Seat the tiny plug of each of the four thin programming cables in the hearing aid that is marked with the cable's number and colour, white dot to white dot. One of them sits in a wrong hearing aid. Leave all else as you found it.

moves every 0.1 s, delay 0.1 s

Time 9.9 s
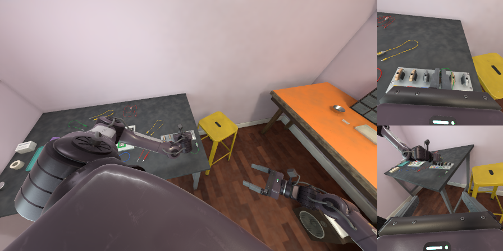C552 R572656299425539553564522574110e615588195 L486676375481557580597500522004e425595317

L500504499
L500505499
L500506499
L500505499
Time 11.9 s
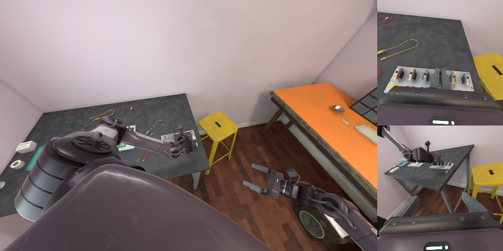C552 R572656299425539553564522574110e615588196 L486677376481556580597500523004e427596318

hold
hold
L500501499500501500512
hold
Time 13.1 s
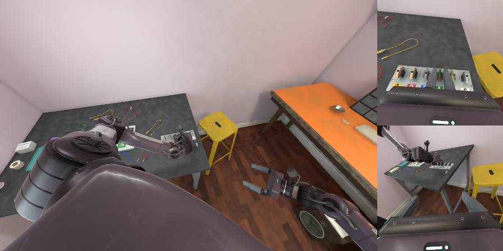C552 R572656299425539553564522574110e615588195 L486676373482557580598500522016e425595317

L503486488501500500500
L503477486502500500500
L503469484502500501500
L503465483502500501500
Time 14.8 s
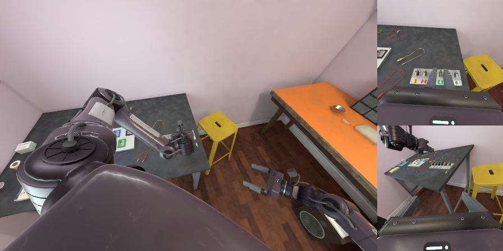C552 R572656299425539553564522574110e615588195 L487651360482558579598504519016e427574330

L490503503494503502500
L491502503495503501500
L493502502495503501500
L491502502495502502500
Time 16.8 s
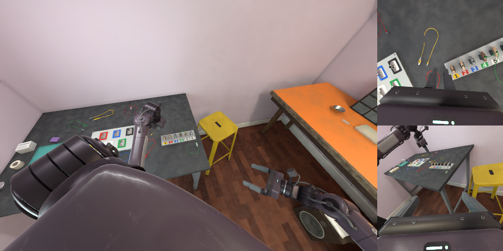C552 R572656299425539553564522574110e615588195 L449661373490597523593517468016e449626272

L477513506486510500500
L478518506488508499500
L479521506489507499500
L480523505489507499500
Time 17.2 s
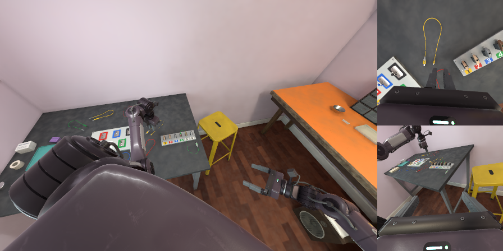C552 R572656299425539553564522574110e615588195 L439669376494600504588507453016e453622288

L484519504492506499500
L489512502495504499500
L495506500497502499500
L498502499
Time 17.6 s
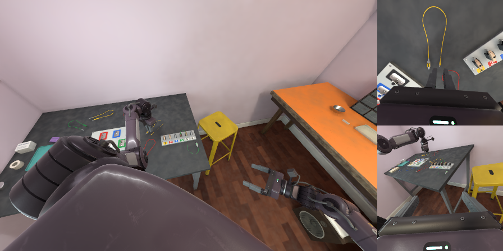C552 R572656299425539553564522574110e615588195 L433677378495600493584500445016e446618298

hold
hold
hold
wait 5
L502509501500501500500e489494507
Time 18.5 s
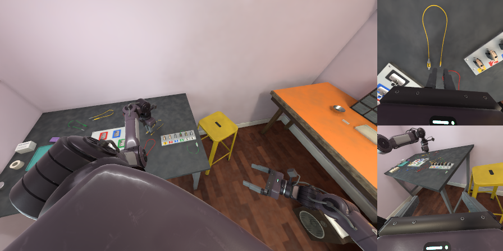C552 R572656299425539553564522574110e615588195 L433677378495600492584500445016e445617299

L504519503e481491510
L503520503500500501500e482491509
L502518502e486492507
L501512500e491494506
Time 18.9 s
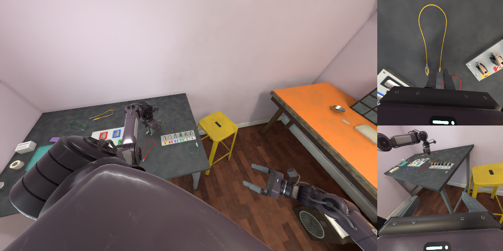C552 R572656299425539553564522574110e615588195 L434684379494600492583500445016e440614302

L500507499e494495504
L500505499e496496504
L500504498e496496504
L500502499e497497504
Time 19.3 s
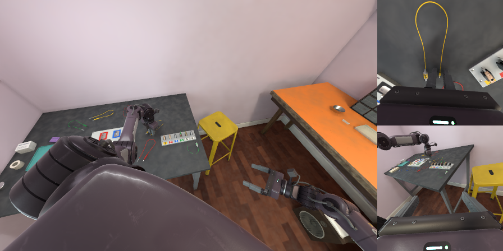C552 R572656299425539553564522574110e615588195 L434689380494599492583500445016e436612304

Le498497504
hold
hold
hold
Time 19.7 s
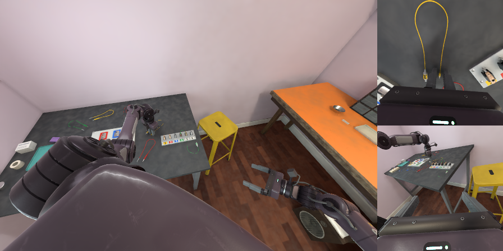C552 R572656299425539553564522574110e615588195 L434689380494600492583500445016e435611305

L500501499500500500484
hold
hold
hold
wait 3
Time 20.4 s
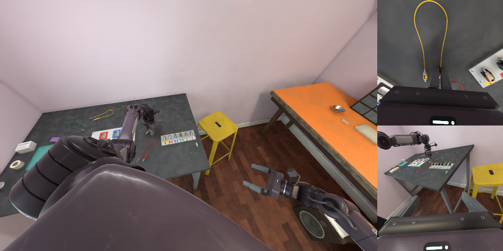C552 R572656299425539553564522574110e615588195 L434689380494600492583500445004e435611305

hold
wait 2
L500500499
L500495499
L500487499
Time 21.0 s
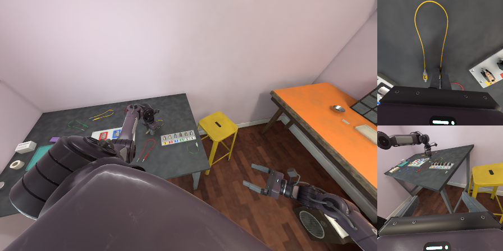C552 R572656299425539553564522574110e615588195 L434689380494600492583500445004e435611305

L500476499501500500500
L501470498502499500500e508501502
L501473498507497501500e505505494
L500478498512495501500
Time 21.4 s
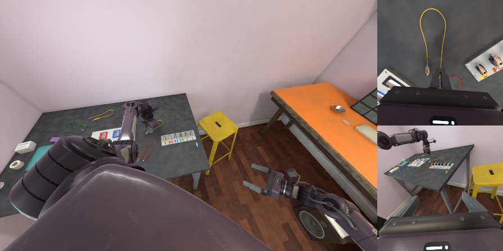C552 R572656299425539553564522574110e615588195 L435680380494600494584502445004e438612304

L500482497514494501500
L500482498516494501500
L500482498517494501500
L500483497517494500500
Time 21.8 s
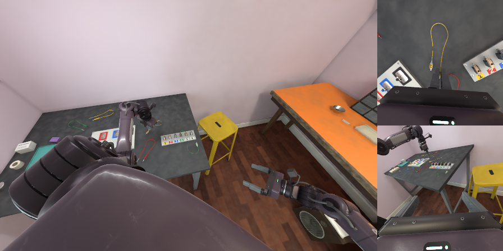C552 R572656299425539553564522574110e615588195 L434671379492599515588514454004e435618293

L500482498517494500500
L500482498517494500500
L501482498517495499500
L501481498518495498500e466484467
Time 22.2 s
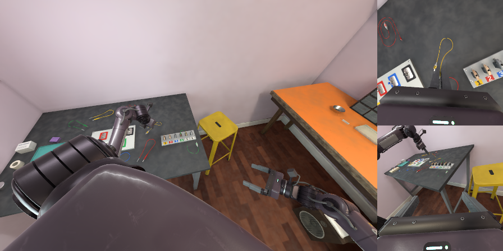C552 R572656299425539553564522574110e615588195 L434664379489592539592525468004e423618276

L500481498518495498500e466480470
L500481498518495498500
L500481497518495498500
L500480497518495498500
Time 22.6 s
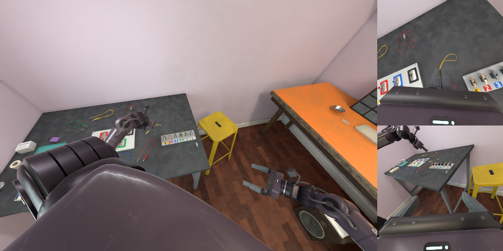C552 R572656299425539553564522574110e615588195 L435655378487578561594529483004e408609263

L500480497518495497500
L499481497516496497500e486483494
L498487498511497498500
L498494499
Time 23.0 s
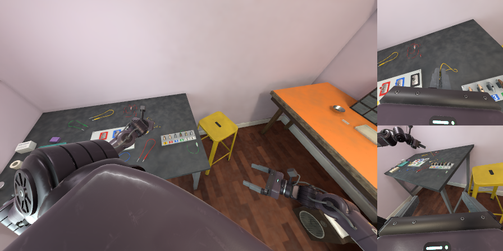C552 R572656299425539553564522574110e615588195 L435647377486561578596527496004e398598258

L499498500502499500500
hold
hold
hold
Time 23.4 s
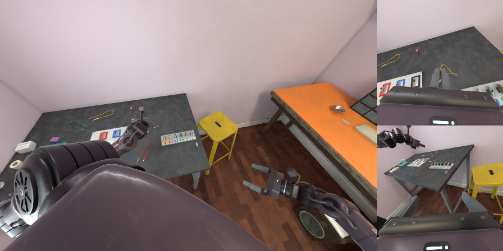C552 R572656299425539553564522574110e615588195 L435646377485557580596527499004e397597257

L512502497507497497500
L523505494513495494500
L525506492516494494500e519521508
L526506491516494494500
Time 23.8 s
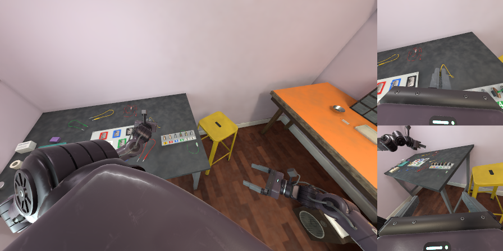C552 R572656299425539553564522574110e615588195 L440647376484550585597522506004e398599260

L526506491516494493500
L525506491516495493500
L523509491515496494500
L520513492514497495500
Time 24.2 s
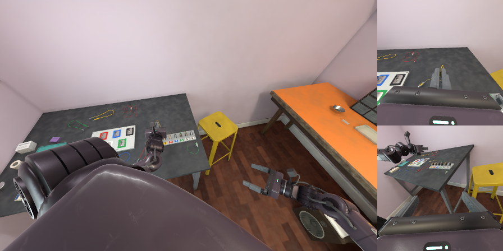C552 R572656299425539553564522574110e615588196 L452651373480530593598509518004e411611259

L513522493510498496500
L506531494506499498500
L502534495504500500500
L500532496
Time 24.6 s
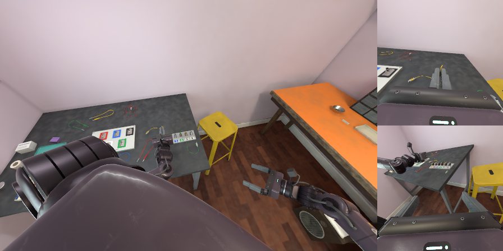C552 R572656299425539553564522574110e615588196 L458660370478516596598500522004e422619258

L499525497501500500500
L499518498
L500511499
L500506499
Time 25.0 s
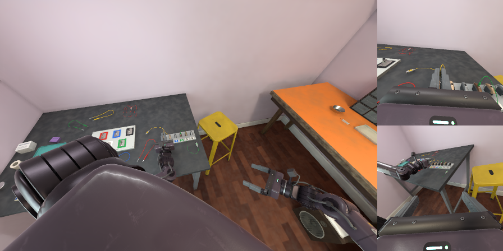C552 R572656299425539553564522574110e615588196 L458672369478513597598500522004e429621259

L499502499
hold
L499500500
L499500500
hold
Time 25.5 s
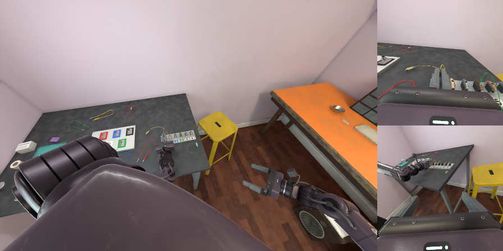C552 R572656299425539553564522574110e615588196 L459674369478513597598500522004e430622259

hold
hold
hold
L498500500
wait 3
L499501500
L498502500
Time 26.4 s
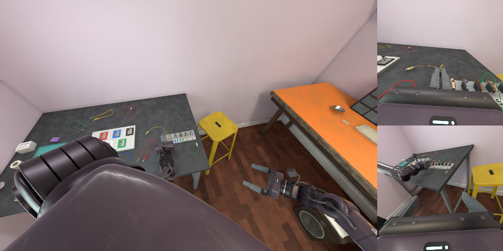C552 R572656299425539553564522574110e615588196 L458674369478513597598500522004e430622259

L498503500
L499504499
L499504499
L499503499
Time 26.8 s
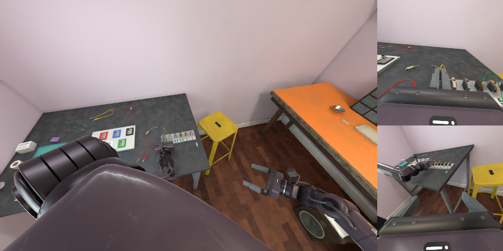C552 R572656299425539553564522574110e615588196 L458675369478513597598500522004e431622260

L499505499
L499506499
L499508499
L499510499
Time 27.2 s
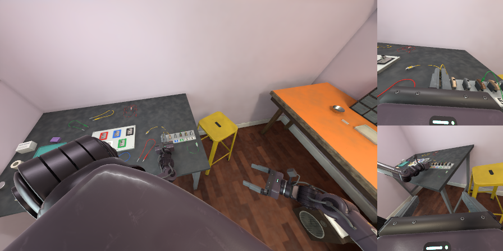C551 R572656299425539553564522574110e615588196 L458676369478511597598500522004e431622261

hold
hold
L499508500
L499506500
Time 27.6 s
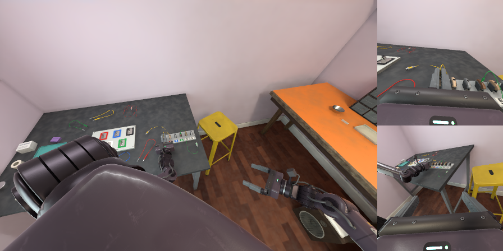C551 R572656300425539553564522574110e615588197 L458676370478510597598500522004e432623262

hold
hold
hold
L499503499
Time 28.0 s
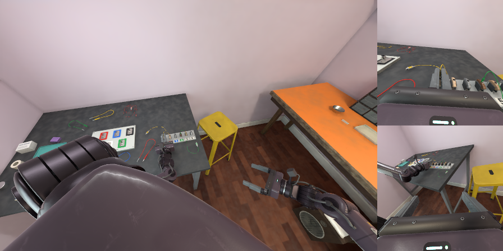C551 R572656300425539553564522574110e615588197 L458676370478511597598500522004e432623261

L499501499
L499499499
L500497499
L500496499
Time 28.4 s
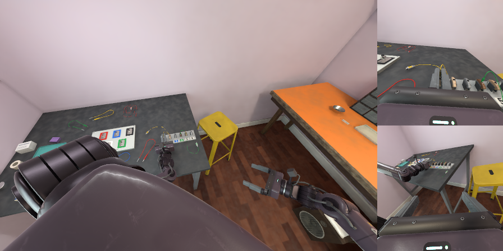C552 R572656299425539553564522574110e615588196 L458675369478513597598500522004e431622260

L500496499
L500497499
hold
hold
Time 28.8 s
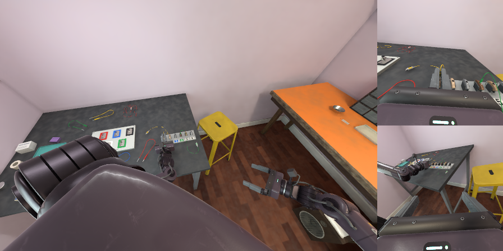C552 R572656299425539553564522574110e615588196 L458674369478513597598500522004e430622260

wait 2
L499501500
L499503500
L499504499
L499505499
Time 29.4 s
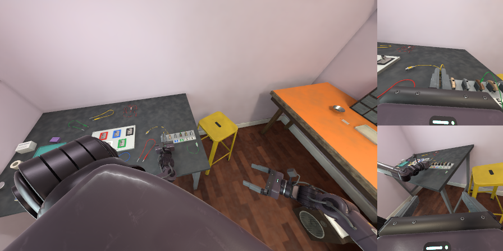C552 R572656299425539553564522574110e615588196 L458675369478513597598500522004e430622260

L499505499
L499505499
L499506499
L499507499
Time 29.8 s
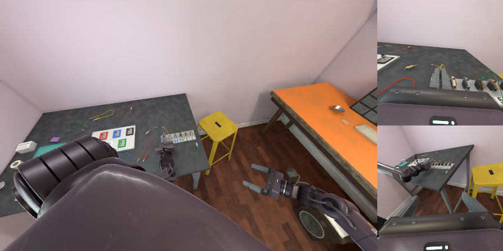C552 R572656299425539553564522574110e615588196 L458676369478512597598500522004e432623261

hold
hold
L499504500
L499502500
hold
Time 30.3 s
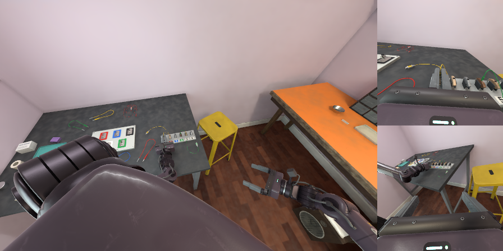C552 R572656299425539553564522574110e615588196 L458676369478512597598500522004e432623261

L499501500
hold
hold
L499503500
L499505500
